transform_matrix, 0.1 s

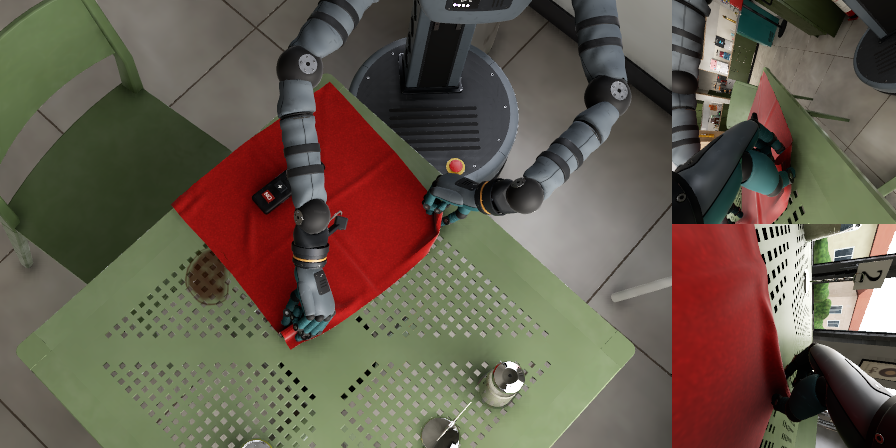R 691 -366 763, 43 -57 -71, 79 61 -1, 10, tips 15 29 124, 15 65 125, 6 43 74, -10 40 66, -21 39 60. L 484 -92 764, 29 -39 -87, 79 61 0, 5, tips 15 -32 124, 16 -61 125, 6 -44 70, -10 -41 62, -21 -40 56. Camera 1123 -352 2541, -33 4 -94, 4 100 2
right matrix: -0.436 0.792 0.427 0.691 0.555 0.610 -0.566 -0.366 -0.709 -0.010 -0.706 0.763; gripper: 0.010; thumb: 0.015 0.029 0.124; index: 0.015 0.065 0.125; middle: 0.006 0.043 0.074; ring: -0.010 0.040 0.066; little: -0.021 0.039 0.060
left matrix: -0.533 0.793 0.294 0.484 0.692 0.609 -0.388 -0.092 -0.487 -0.004 -0.873 0.764; gripper: 0.005; thumb: 0.015 -0.032 0.124; index: 0.016 -0.061 0.125; middle: 0.006 -0.044 0.070; ring: -0.010 -0.041 0.062; little: -0.021 -0.040 0.056

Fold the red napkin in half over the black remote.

right matrix: -0.437 0.792 0.426 0.690 0.555 0.610 -0.566 -0.366 -0.708 -0.011 -0.706 0.762; gripper: 0.000; thumb: 0.016 0.040 0.121; index: 0.016 0.055 0.122; middle: 0.006 0.043 0.071; ring: -0.010 0.040 0.063; little: -0.020 0.039 0.057
left matrix: -0.534 0.792 0.296 0.485 0.693 0.610 -0.384 -0.092 -0.485 0.000 -0.874 0.762; thumb: 0.015 -0.033 0.124; middle: 0.006 -0.044 0.072; ring: -0.010 -0.041 0.064; little: -0.021 -0.039 0.057
